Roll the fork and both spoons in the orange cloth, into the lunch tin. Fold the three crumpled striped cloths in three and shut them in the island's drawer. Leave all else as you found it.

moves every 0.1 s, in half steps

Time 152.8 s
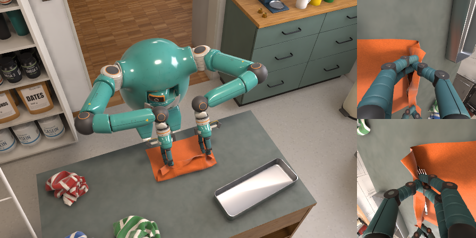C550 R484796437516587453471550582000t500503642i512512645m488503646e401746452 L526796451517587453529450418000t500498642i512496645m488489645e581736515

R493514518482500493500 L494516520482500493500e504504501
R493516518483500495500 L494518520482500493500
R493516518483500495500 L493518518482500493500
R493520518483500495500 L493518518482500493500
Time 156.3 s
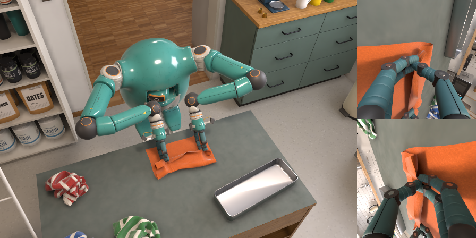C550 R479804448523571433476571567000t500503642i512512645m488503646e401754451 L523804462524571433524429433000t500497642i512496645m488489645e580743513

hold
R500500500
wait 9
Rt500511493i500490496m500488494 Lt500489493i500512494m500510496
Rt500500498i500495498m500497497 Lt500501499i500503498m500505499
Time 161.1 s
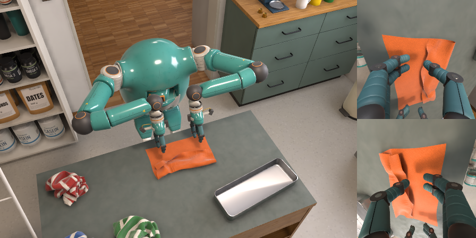C550 R474798462509597476468526591028t500477646i512522647m488522647e398747452 L516798476509597476532474409028t500523645i512478647m488478646e581735516

R493510526529500511500 L483510526531500510500
R492516524529500511500 L481518526529500511500
R492522522528500509500 L484524523528500509500
R494524513522500506500 L491526516520500506500
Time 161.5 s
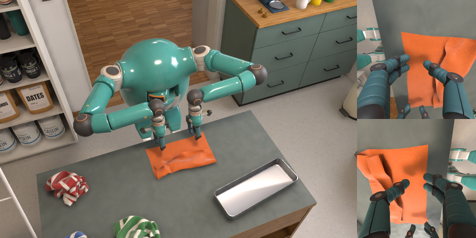C550 R473801467502600494467506594028t500477646i512522647m488522647e399750451 L513802481502600495533494406028t500523645i512478647m488478646e580737514

R499524504511500504500 L495526507511500504500
R500524502 L500526502
R500524502 L500524502
R498516500500500500500 L500516502500500500500
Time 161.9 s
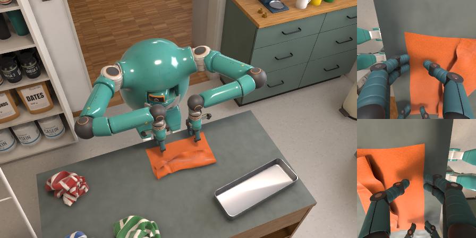C550 R473807468500600499467501594028t500477646i512522647m488522647e399753451 L512807482500600500533500406028t500523645i512478647m488478646e580741513

R498506500 L500506500
hold
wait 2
R500502500 L500502500
R500504500 L500504500
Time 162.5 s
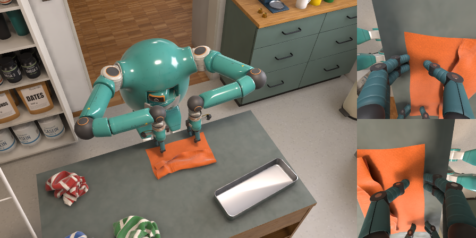C550 R472808468500600499467501594028t500477646i512522647m488522647e399754451 L512808482500600500533500406028t500523645i512478647m488478646e580742513

R500504500 L500504500
R500504500 L500506500
R500504500
R500504500 L500504502
Lt500501501
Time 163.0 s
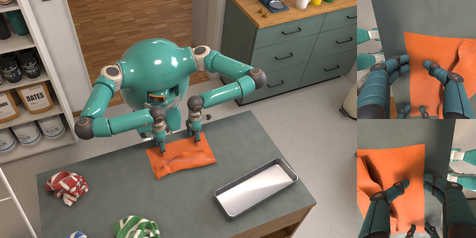C550 R472808468500600499467501594028t500477646i512522647m488522647e399754451 L512808482500600499533499406028t500523645i512478646m488478646e580742513

L500504500i500499500
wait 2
Rt500505500i500495500m500495500 Lt500495500i500505500m500504500
Li500505500
Rt500506500i500494500m500495500 Lt500495500m500504500
Rt500506499i500493499m500495500 Lt500500499i500505500m500504500
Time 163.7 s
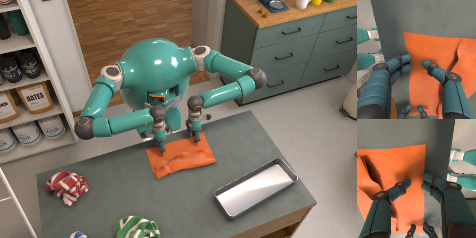C550 R472808468500600499467500594021t500481646i512521647m488517647e399754451 L512808482500600499533499406022t500521646i512482647m488482646e580742513

Rt500506499m500495500 L498504502i500505500m500504500
Rt500506500i500493499m500495500 Li500505500m500504500
R502502498t500505500m500495500 Li500505500m500504500
Rt500505500m500495500 Lt500501500i500505500m500504500
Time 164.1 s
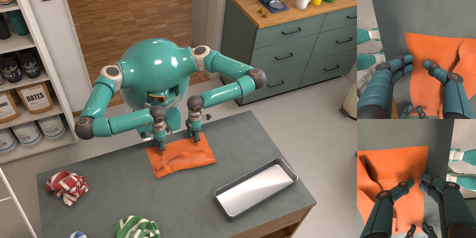C550 R472808468500600500467500594009t500488646i512515647m488513647e399754451 L512808483500600500533500406018t500522645i512487647m488487646e580742513

Rt500505500i500494500m500494500 L502504500i500505500m500504500
R500504498t500505500i500495500 Li500506499m500505500
Rt500505500i500495500m500498499 Lm500505500
Rt500506500i500494500 Li500506499m500505500
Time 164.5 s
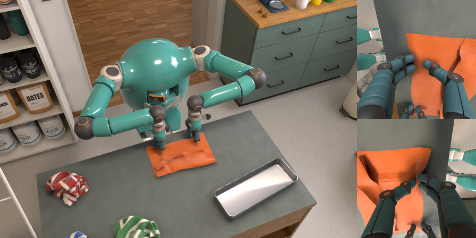C550 R472808468500600500467500594002t500492646i512511647m488511647e399754451 L512808483500600500533500406016t500523645i512488647m488491647e580742513

R501504496t500506500i500494500 Lm500505500
Rt500506500i500494500 Lm500505500
Ri500493499 Li500507499m500505500
Rt500502499i500492499 L501504496m500505500
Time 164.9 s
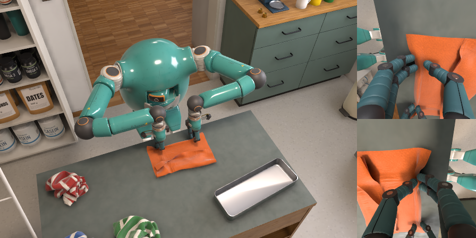C550 R472808468500600499467501594000t500494647i512509648m488512647e399754451 L512808483500600500533500406013t500523645i512489648m488497647e580742513

Rt500507497i500494497m500497499 Li500507499
Rt500515492i500488494m500490496 Li500508499
R500504498t500523488i500483491m500485494 Lt500501500i500507499
Rt500524486i500480490m500483492 Li500506500
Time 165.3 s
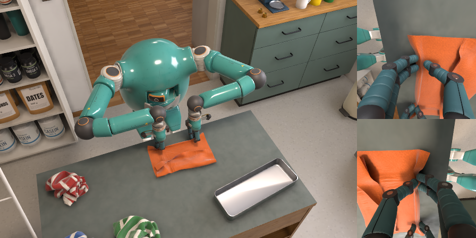C550 R472808468500600499467501594000t500496646i512508648m488510646e399754451 L512808483500600500533500406009t500524645i512497647m488498647e580742513

Lt500497499i500502498m500504498
R500504498m500484493 Lt500488497i500507496m500510496
Lt500481493i500512493m500515492
Lt500481492i500513493m500514492
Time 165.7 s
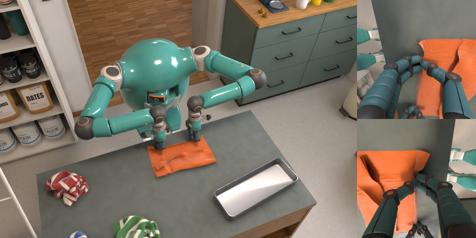C550 R472808468500600500467500594000t500497646i512508648m488508646e399754451 L512808483500600500533500406000t500517643i512501644m488504645e580742513

L500502500t500483493i500512494
L502504500
L502504500
hold
R500506500 L500506500
hold
R500504498
L502504500
hold
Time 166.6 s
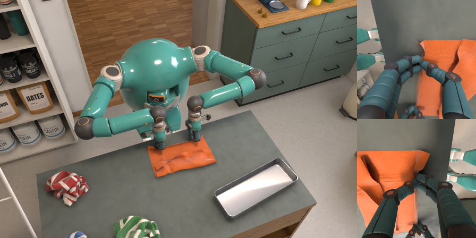C550 R472808468500600499467501594000t500497646i512508647m488508646e399754451 L512809482500600499533499406000t500517643i512501644m488504645e580742513

hold
hold
hold
hold
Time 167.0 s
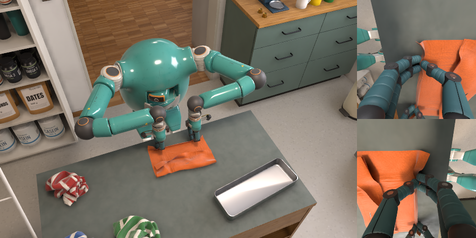C550 R472808468500600499467501594000t500497646i512508647m488508646e399754451 L512809482500600499533499406000t500517643i512501644m488504645e580742513

hold
hold
hold
hold
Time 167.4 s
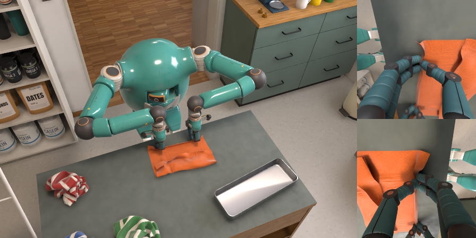C550 R472808468500600499467501594000t500497646i512508647m488508646e399754451 L512809482500600499533499406000t500517643i512501644m488504645e580742513

hold
hold
hold
hold
hold
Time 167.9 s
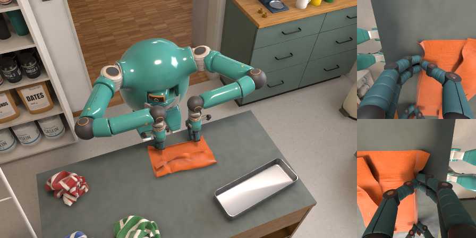C550 R472808468500600499467501594000t500497646i512508647m488508646e399754451 L512809482500600499533499406000t500517643i512501644m488504645e580742513

hold
R500496498 L502494500
R501486496 L504484497
R502480491502500500500 L504476491
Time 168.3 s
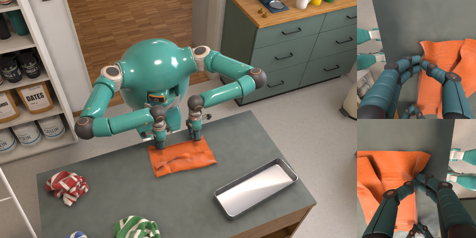C550 R473806467500600500467500594000t500497646i512508648m488508646e399753451 L513806482500600500533500406000t500517643i512502644m488503645e580741513

R502478489 L504476489502500500500
R502476487 L506476489
R503474485500500502500 L508474486502500502500
R506470480502500502500 L508470480502500502500
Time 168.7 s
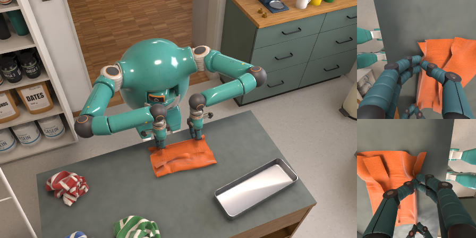C550 R473800464500600501467499594000t500497646i512508648m488508646e400751451 L514801479499600501533501406000t500517643i512502644m488503645e580739514

R508468476504500501500 L510468476504498501500
R507468472507500503500 L511466471506500501500
R508468468 L514466467506500501500
R512470465504500501500 L515470462504500501500
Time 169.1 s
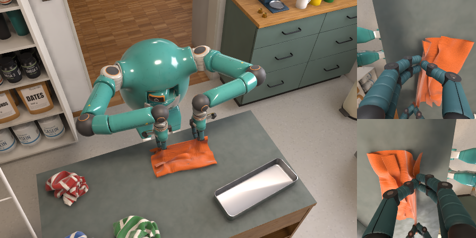C550 R476793458499600505466495594000t500497646i512508648m488508646e402748451 L516793473498600505533506406000t500517643i512502644m488503645e579737513

R511476463504500501500 L515476462504500501500
R511482461504500501500 L513484463504500501500
R511488461505500503500e520488500 L515490460504500501500
R512492459505500503500 L516492458504498501500
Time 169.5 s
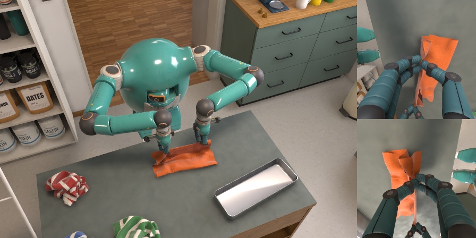C550 R478789450497600509467491594000t500497646i512508648m488508646e406746451 L519789464497600509533510406000t500517643i512502644m488503645e576736510

R514494457504500501500 L516494456504498501500
R514498457504502501500 L516498456504500501500
R514496457502502502500e523486502 L518496456504500501500
R512498459502500502500e527480501 L516498458
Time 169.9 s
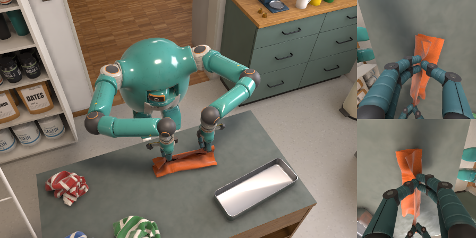C550 R482788440496599513467486593000t500497646i512508648m488508646e413744451 L523788454495599513533514407000t500517643i512502644m488503645e571737506

R513500461502500502500e527488501 L515500460502500500500e480500481
R511506461e523496502 L513506463
R509506464e522502500 L513506463
R510518466e518508501 L514518467
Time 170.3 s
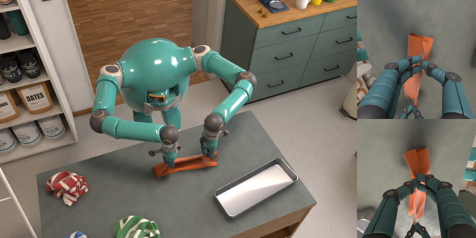C550 R484789433495599514467485593000t500497646i512508648m488508646e417743451 L525790447495599514533515407000t500517643i512502644m488503645e567738503

R510524468 L514522467
R510520469 L512518467
R506526470 L511526471
R507522472 L511524473
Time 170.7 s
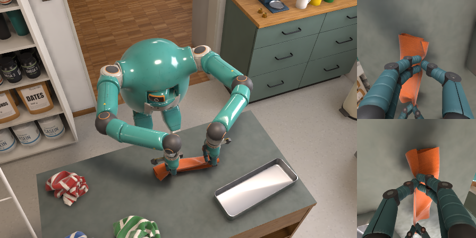C550 R487794426496599514467485593000t500497646i512508648m488508646e423746451 L528794440495599514533515407000t500517643i512502644m488503645e562741499

R506522476 L510522478
R506522480 L508522480
R504520481 L508520480
R503520483 L509518482
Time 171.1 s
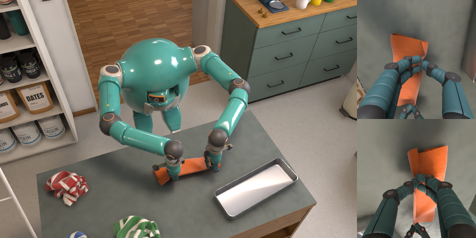C550 R488797423496599514467486593000t500497646i512508648m488508646e426748452 L529798436495599514533515407000t500517643i512502644m488503645e560743498

R503520483 L507518484
R503518483 L507520484
R503518485 L508520486
R502518487 L506518489
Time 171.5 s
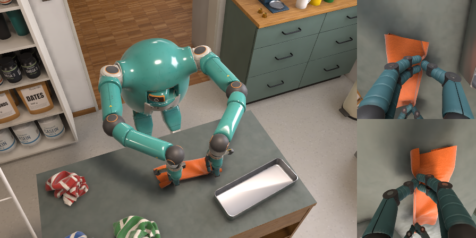C550 R489801420496599514467486593000t500497646i512508648m488508646e429750452 L530801433495599514533515407000t500517643i512502644m488503645e557746496

R500518492 L504516491
L503510495
R499504496
L502502500
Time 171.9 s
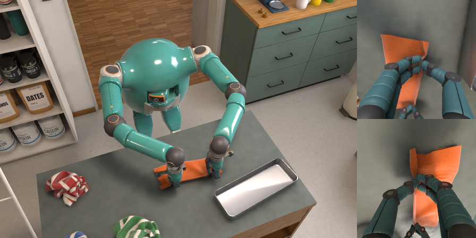C550 R489803419496599514467486593000t500497646i512508648m488508646e430751452 L530803432495599514533515407000t500517643i512502644m488503645e556747495

hold
hold
hold
hold
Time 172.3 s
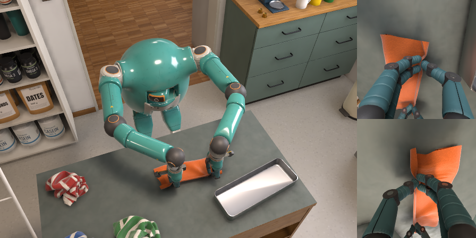C550 R490803419496599514467486593000t500497646i512508648m488508646e430751452 L530803432495599514533515407000t500517643i512502644m488503645e556747495

hold
hold
hold
hold
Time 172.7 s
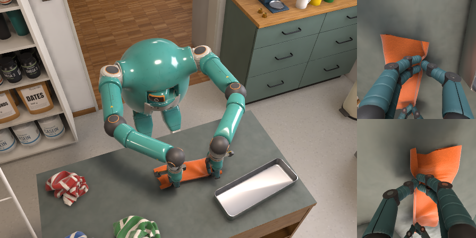C550 R490803419496599514467486593000t500497646i512508648m488508646e430751452 L530803432495599514533515407000t500517643i512502644m488503645e556747495

hold
hold
hold
hold
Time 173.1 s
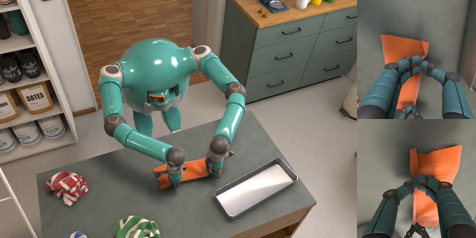C550 R490803419496599514467486593000t500497646i512508648m488508646e430751452 L530803432495599514533515407000t500517643i512502644m488503645e556747495

hold
hold
hold
hold
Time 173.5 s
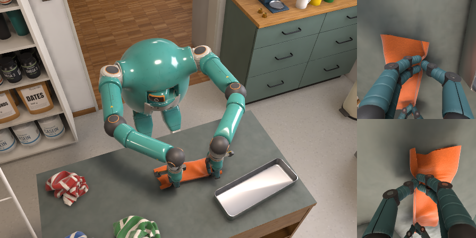C550 R490803419496599514467486593000t500497646i512508648m488508646e430751452 L530803432495599514533515407000t500517643i512502644m488503645e556747495

hold
hold
hold
hold
hold
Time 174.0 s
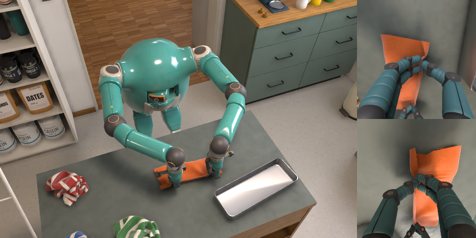C550 R490803419496599514467486593000t500497646i512508648m488508646e430751452 L530803432495599514533515407000t500517643i512502644m488503645e556747495

hold
hold
hold
hold
hold
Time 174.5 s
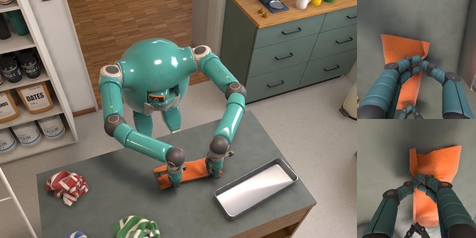C550 R490803419496599514467486593000t500497646i512508648m488508646e430751452 L530803432495599514533515407000t500517643i512502644m488503645e556747495

hold
hold
hold
hold
hold
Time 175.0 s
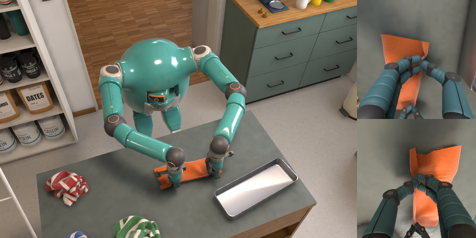C550 R490803419496599514467486593000t500497646i512508648m488508646e430751452 L530803432495599514533515407000t500517643i512502644m488503645e556747495

hold
hold
hold
hold
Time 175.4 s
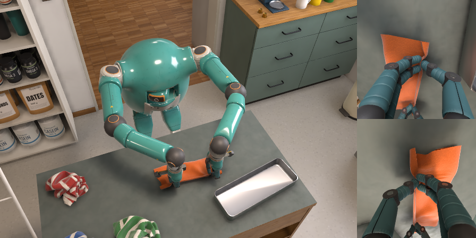C550 R490803419496599514467486593000t500497646i512508648m488508646e430751452 L530803432495599514533515407000t500517643i512502644m488503645e556747495

hold
hold
hold
hold
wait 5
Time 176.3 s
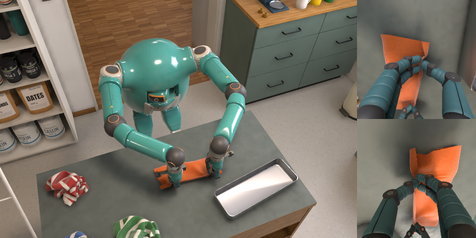C550 R490803419496599514467486593000t500497646i512508648m488508646e430751452 L530803432495599514533515407000t500517643i512502644m488503645e556747495

hold
hold
hold
hold
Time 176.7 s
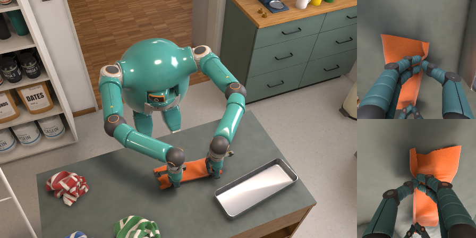C550 R490803419496599514467486593000t500497646i512508648m488508646e430751452 L530803432495599514533515407000t500517643i512502644m488503645e556747495

hold
hold
hold
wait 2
R499506494 L503504495
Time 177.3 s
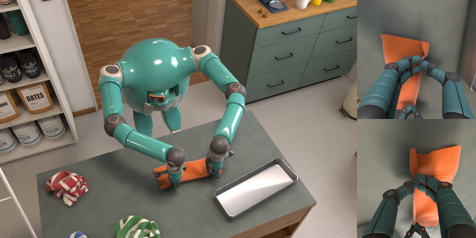C550 R490803419496599514467486593000t500497646i512508648m488508646e430751452 L530803432495599514533515407000t500517643i512502644m488503645e556747495

R502508489 L505508493
R503510485 L502510491
R503510485 L502508491
R503510485 L502508491
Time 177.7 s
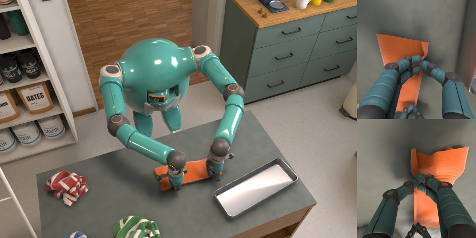C550 R490805416495599514467486593000t500497646i512508648m488508646e433752453 L531805430495599514533515407000t500517643i512502644m488503645e554748494

R504508487 L502508491
hold
R499502496
hold
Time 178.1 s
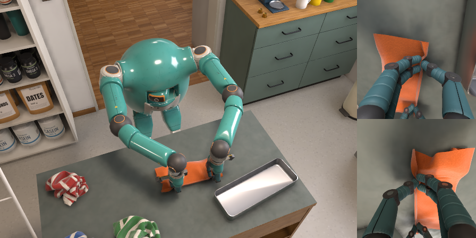C550 R491805414495599513467486593000t500497646i512508648m488508646e435752453 L531806430495599514533515407000t500517643i512502644m488503645e553749494

hold
R500500500 L502502500
hold
hold
